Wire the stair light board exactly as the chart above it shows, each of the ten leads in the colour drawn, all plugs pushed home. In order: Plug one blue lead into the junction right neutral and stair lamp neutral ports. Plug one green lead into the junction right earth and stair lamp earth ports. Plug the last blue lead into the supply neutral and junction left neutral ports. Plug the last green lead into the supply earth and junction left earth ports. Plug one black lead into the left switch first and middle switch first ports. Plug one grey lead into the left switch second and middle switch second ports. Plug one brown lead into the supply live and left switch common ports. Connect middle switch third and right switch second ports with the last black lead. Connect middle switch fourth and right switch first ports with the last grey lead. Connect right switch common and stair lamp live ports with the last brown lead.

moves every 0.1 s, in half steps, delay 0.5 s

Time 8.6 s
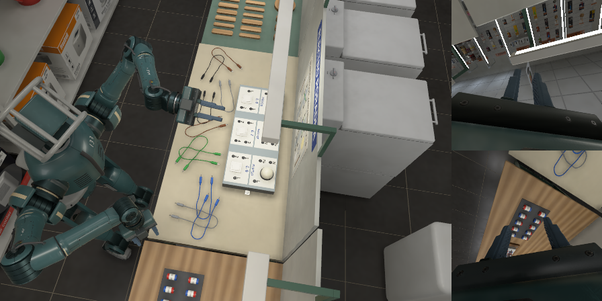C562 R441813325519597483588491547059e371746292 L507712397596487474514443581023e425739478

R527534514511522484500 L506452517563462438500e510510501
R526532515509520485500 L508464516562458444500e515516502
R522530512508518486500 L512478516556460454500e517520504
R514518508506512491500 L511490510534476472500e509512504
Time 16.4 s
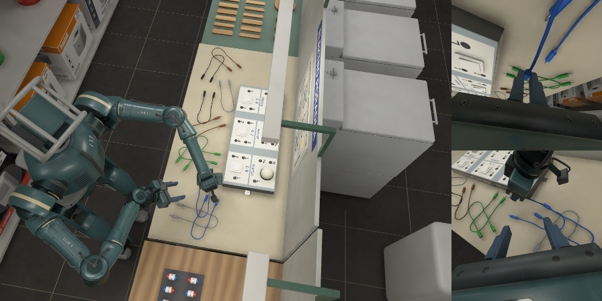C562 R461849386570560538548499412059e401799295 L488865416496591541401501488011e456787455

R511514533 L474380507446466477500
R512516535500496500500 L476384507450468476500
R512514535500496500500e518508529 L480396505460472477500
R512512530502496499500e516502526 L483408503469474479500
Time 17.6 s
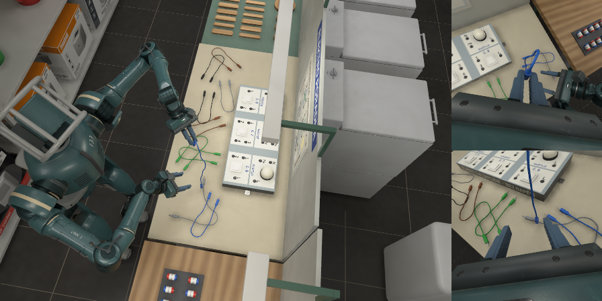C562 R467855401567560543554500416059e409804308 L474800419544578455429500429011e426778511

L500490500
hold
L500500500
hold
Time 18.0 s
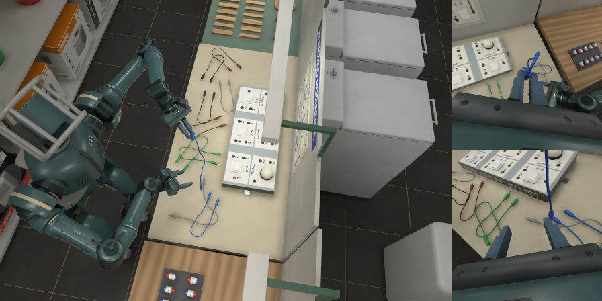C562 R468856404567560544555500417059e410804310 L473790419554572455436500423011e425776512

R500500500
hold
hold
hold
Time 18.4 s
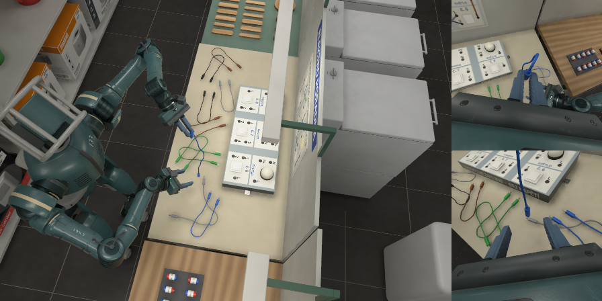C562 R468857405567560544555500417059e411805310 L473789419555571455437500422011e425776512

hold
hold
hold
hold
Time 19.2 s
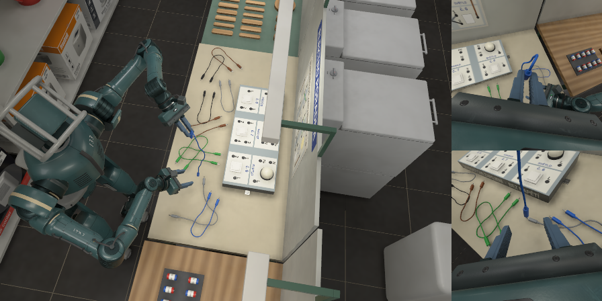C562 R468857405567560544555500417059e411805310 L473789419555571455437500423011e425776512

hold
hold
hold
hold
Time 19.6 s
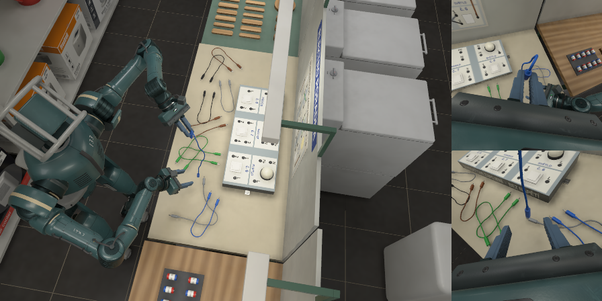C562 R468857405567560544555500417059e411805310 L473789419555571455437500423011e425776512

hold
hold
hold
R507510503498500504481
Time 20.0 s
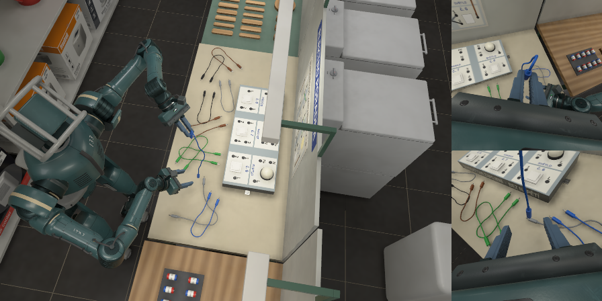C562 R468857405567560544555500417059e411805310 L473789419555571455437500423011e425776512

R516520507494500509500
R528534511491500515500
R537540515489500516500
R539534518491500512500
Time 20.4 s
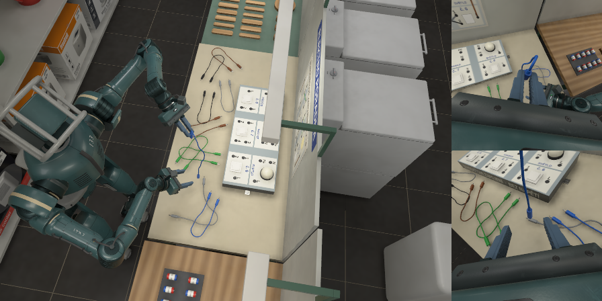C562 R468857405566560544555500417059e411805310 L473789419555571455437500423011e425776512

R536522520495500508500e517490551
R528512516498500504500
R518504510498500501460
R508502505
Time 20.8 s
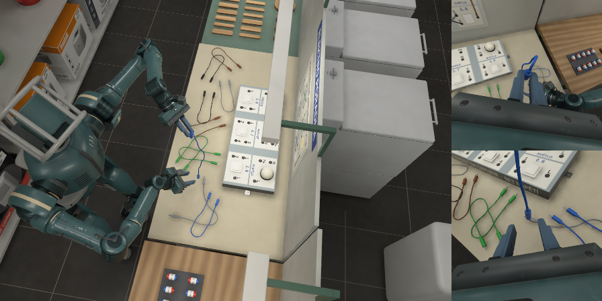C562 R474863407561569540555500417040e414802318 L473789419555571455437500422011e425776512

hold
hold
hold
hold
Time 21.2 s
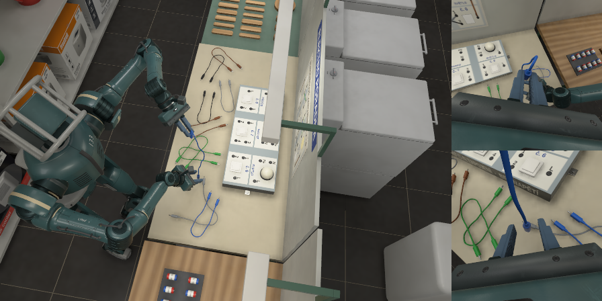C562 R480866410558572538555500417039e417801326 L473789419555571455437500423011e425776512

R501500497 L500502500
R494498487501502502500 L504508502501502502500
R485492472501504506500 L508516505501504506500
R474486450502506511500 L513528511504506510500
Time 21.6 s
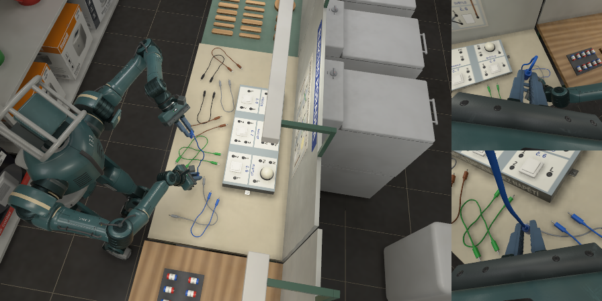C562 R480866411558572538555500417012e417801326 L473789419555571455437500423011e425776512

R464480430504510514500e480468433 L517542516506508513500
R456474410505512516500 L520554518506510517500e499516503
R450468399505514520500 L522562517505512520500e501510502
R453458400505516520500 L518572510505512520500e506510499
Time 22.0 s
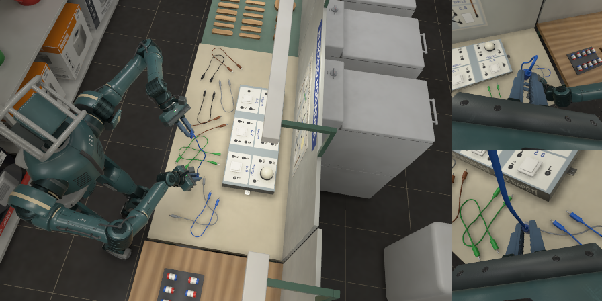C562 R478866408557573538554501416012e416800323 L474791420552572455436499424011e425776512

R454454406504518521500 L513588502505512520500e511518495
R464442414504518521500 L506598491504514518500e515516491
R469434423503516520500 L498604482502514518500e517516490
R476434435502514518500e452466457 L494600475500512516500
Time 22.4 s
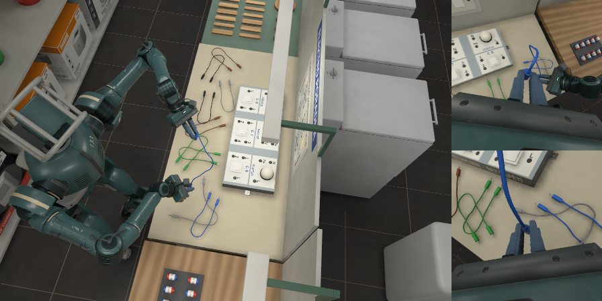C562 R468859387551579536544512411012e409792306 L478804424537581454430492429011e425780513

R482440448499514514500 L494588478501510513500
R487456463500510512500 L495564484501508509500
R493470476501506506500 L495540489501504506500
R497486488 L499518494
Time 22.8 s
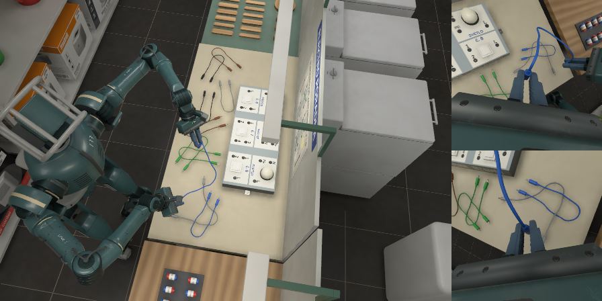C562 R461848371544584532532519407012e397782292 L479822422522586453425485436011e428784511

L501506497
hold
hold
hold
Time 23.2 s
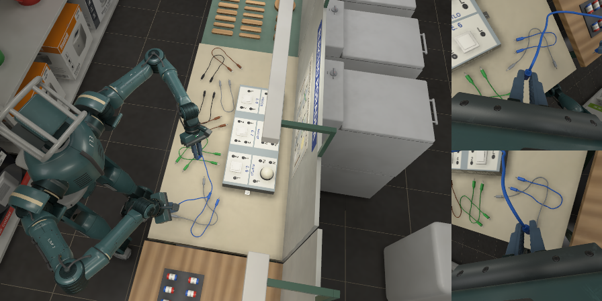C562 R458838362539587530524522405012e391778287 L478837418513587453423479440011e432786508

L500498500500502500500 B501503501
B503507503
B506512506
B508517508
B510522510
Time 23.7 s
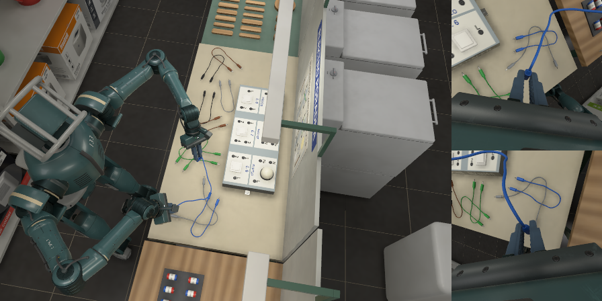C562 R458838362539587530524522405012e391778286 L478838418513587453423479440011e432786508

B511527512
B513530513
B514533514
B515535516
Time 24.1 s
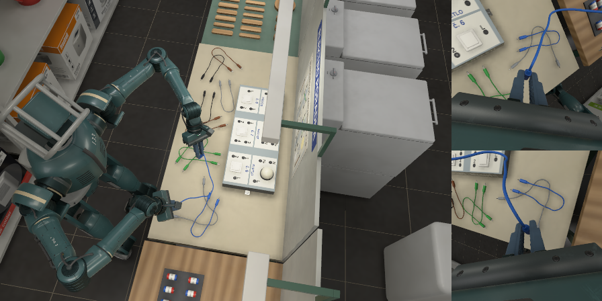C562 R462838367539587530525522406012e396778291 L481838424513588453423479439011e434786513

B515536517
B516537517
B516537516
B516536516
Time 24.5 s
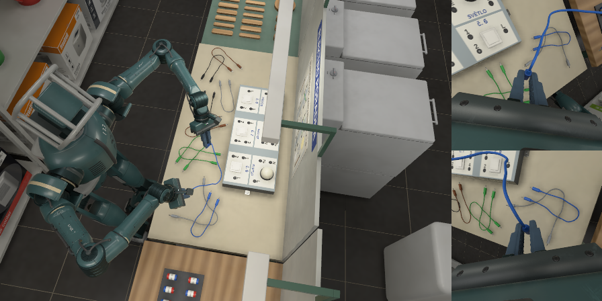C562 R472838382538587532529522407012e409778303 L489838439515587454426479436011e439786526

B515535516
B514533515
B513530513
B511526512
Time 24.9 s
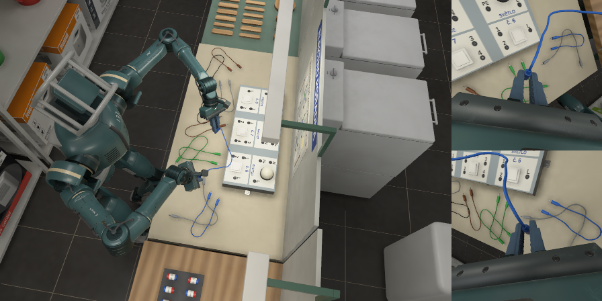C562 R487838404536587534534522408012e426778319 L500838462517587455430479432011e444786544

B510523510
B508518508
B506513506
B503508504
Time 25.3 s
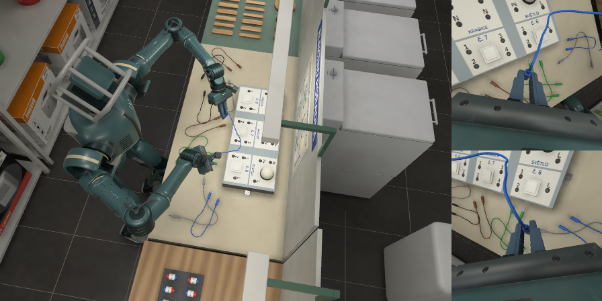C562 R495838419534587535537522410012e440778335 L507838478519587455432479430011e448786560

hold
hold
hold
hold
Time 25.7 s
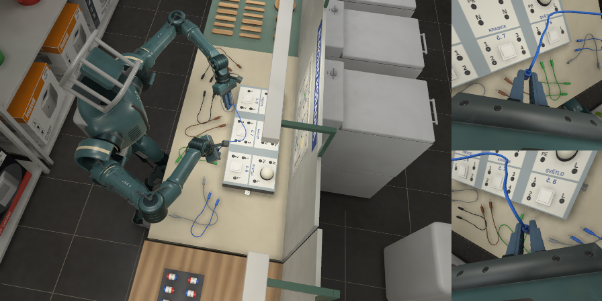C562 R501838430533587536540522411012e448778344 L511838489520587456434479428011e450786569

hold
R514500501497502499500 L510500496
R532502499496504500500 L521502492497498499500
R556506499493508500500 L537504487497496499500
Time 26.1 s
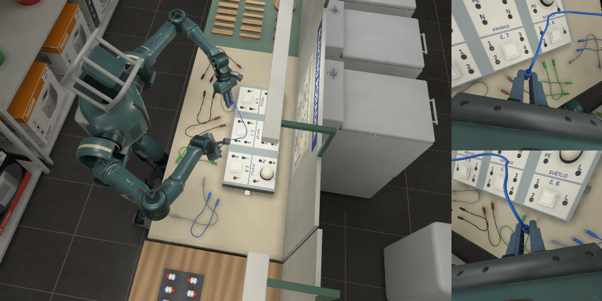C562 R501838430533587536540522411012e449778345 L511838489520588456434479428011e450786570

R577506500490512499500 L552506482496494500500
R599506498488514500500 L567508475496492500500
R614508498486516499500 L575510473494490499500
R617514499485516498500 L577514469493490497500
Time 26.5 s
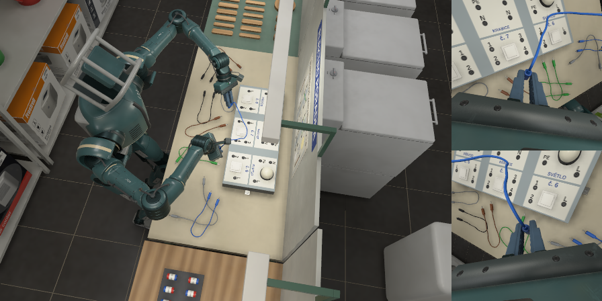C562 R506838430534588534538520410012e450778346 L514838488521587455435478427011e452786569

R610518503487516494500 L574518468494492494500
R599530508489512490500 L567530468495494489500e538508458
R587544512492510486500e525532579 L559544466495496484500
R570558515495506480500 L547558466497498480500
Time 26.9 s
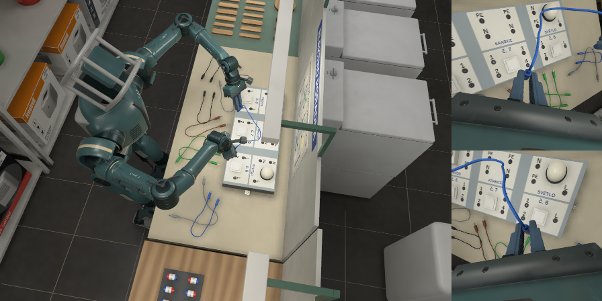C562 R528839430537591521528511405012e458779359 L529840483524586454440476424011e461786562

R555566518498502473500 L538566467501500476500
R540572515501502471500 L530570472503500470500
R532568513505502469500 L523566476503500470500
R523556511506500471500 L517556482502500473500
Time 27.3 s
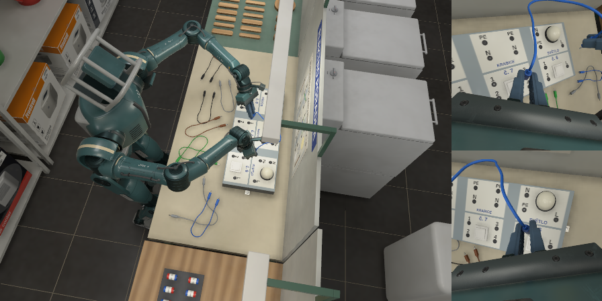C562 R548847432544589511520503402012e465786377 L543848476532581452440478423011e469789552

R520544509505498478500 L516544483503500477500
R518530506503498486500 L515530486502500485500
R518518506502500492500 L513518487502500492500
R515510505 L511508491
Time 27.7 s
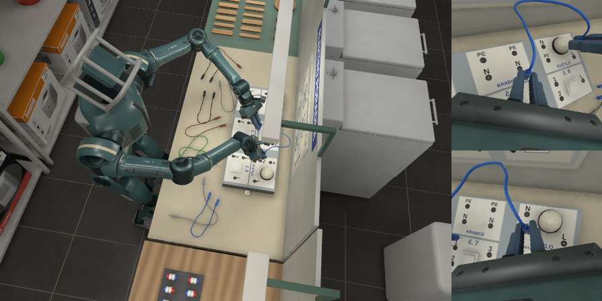C562 R557862435562578511518500402012e467795384 L549862470548574453437492423011e473794547

R513504502501500497500 L507504493
L505500497
L502500499
hold
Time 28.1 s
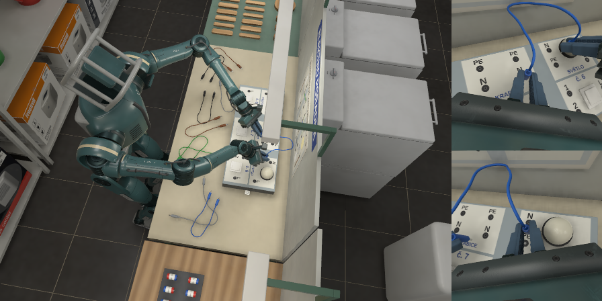C562 R560867436569571513519500402012e467801386 L552868467555570454437500423011e475799543

hold
hold
R504502500499500503500 L502502499
R508504502 L503504501
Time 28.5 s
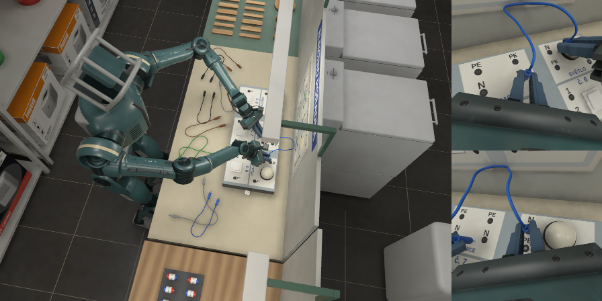C562 R562868436570570513519500402012e467802387 L553868466556570455437500423011e476800542

R509508504499500503500 L503506501
R510506501 L502508499
R510506501501500502500 L503508498
R510506501499500503500 L503506498501500502500
R510506501499500503500 L502506499
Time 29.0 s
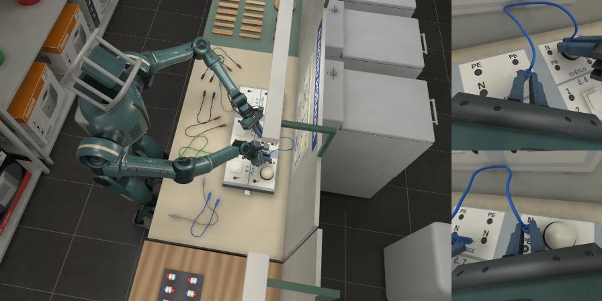C562 R563869437569572513519500402012e467803389 L553869467556570455437500423011e476800542

R511504503499500503500 L503506501
R510506501 L503506501
R506506501501500502500 L502508499
R502506499 L500510500
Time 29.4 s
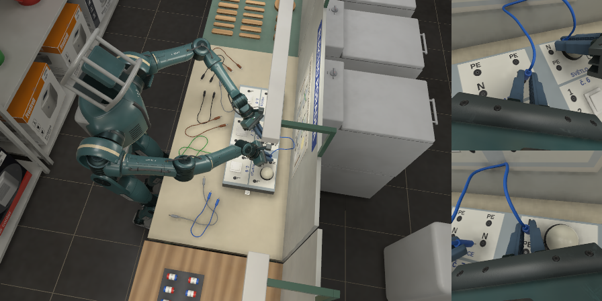C562 R565870437567573513519500402012e467806393 L554870466555570455437500423011e477800541

R499506498 L500510500
R500506500 L500510500
R500508500 L500512500
R501508502 L502512499e503500493
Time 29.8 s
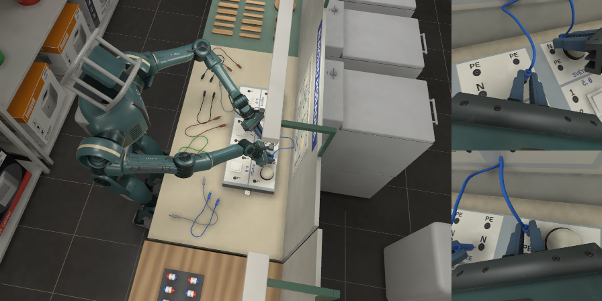C562 R567871437566574513519501402012e466809397 L554872466555570455437500423011e477801540

R501506502 L502510499
R500506500 L500510500
R499506498 L498512501
R500508500 L498514501
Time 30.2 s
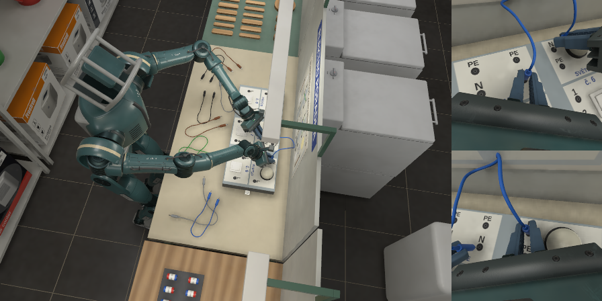C562 R567873437566574513519501402012e466810397 L554875466555570455437500423011e477803539

R500506500 L500510500503500501500
hold
R500502500 L500502500501500502500
hold
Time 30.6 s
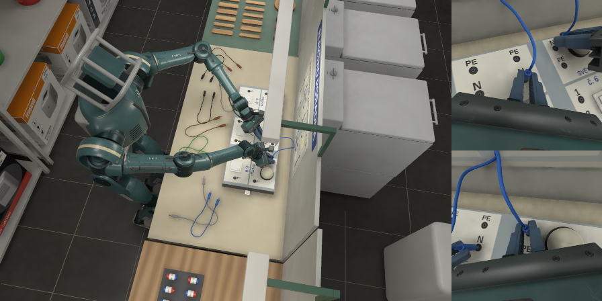C562 R567874437566574514519501402012e466811398 L554876466555570455437500423011e477803539

hold
hold
hold
hold
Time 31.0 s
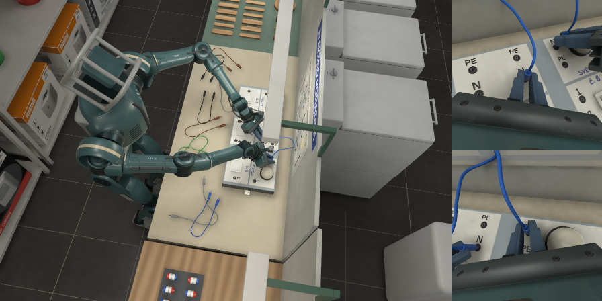C562 R567874437566574513519501402012e466811399 L554876466555570455437500423011e477803538

R499510498 L498512501501500502500
R497520499 L498522501
R497524499499500503500 L497528502502500503500
R497524499 L497528502503498505500
R497528499499500506500 L495532503
R496532500 L495538503504500507500
R496534500 L494542506505500509500
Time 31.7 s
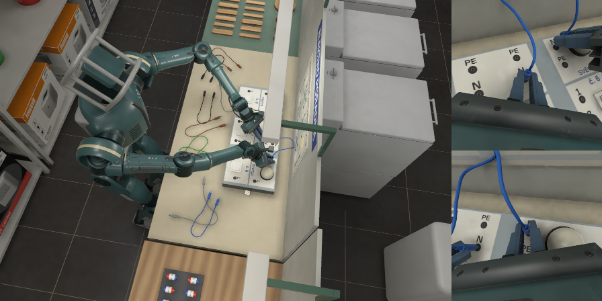C562 R566875437566573514519501402012e465812399 L554877466555570455437500423011e477804538

R496534500 L494542506
R494530499 L494536506507500507500
L493536504
R494530499498500508500
